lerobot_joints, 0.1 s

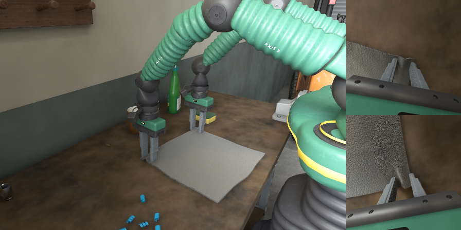R joints -9 57 12 83 -16 42 -55, 549 -45 16, 1 0 -100, 99 -12 1, 33. L joints 14 58 16 81 -21 44 -87, 577 232 16, 0 0 -100, 99 -12 0, 33. Torso joints 745. Camera 105 783 478, 52 -76 -40, -82 -57 2
{"right_j1.pos": -9.5, "right_j2.pos": 56.9, "right_j3.pos": 12.0, "right_j4.pos": 82.5, "right_j5.pos": -15.5, "right_j6.pos": 41.8, "right_j7.pos": -55.1, "right_grip.pos": 30, "left_j1.pos": 14.3, "left_j2.pos": 58.4, "left_j3.pos": 16.5, "left_j4.pos": 80.6, "left_j5.pos": -20.8, "left_j6.pos": 43.6, "left_j7.pos": -87.4, "left_grip.pos": 30, "t1.pos": 744.7}

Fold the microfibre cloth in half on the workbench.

{"right_j1.pos": -9.8, "right_j2.pos": 56.4, "right_j3.pos": 11.9, "right_j4.pos": 84.2, "right_j5.pos": -15.6, "right_j6.pos": 40.7, "right_j7.pos": -54.6, "right_grip.pos": 21, "left_j1.pos": 14.7, "left_j2.pos": 57.8, "left_j3.pos": 16.2, "left_j4.pos": 82.5, "left_j5.pos": -20.8, "left_j6.pos": 42.4, "left_j7.pos": -86.9, "left_grip.pos": 21, "t1.pos": 744.3}
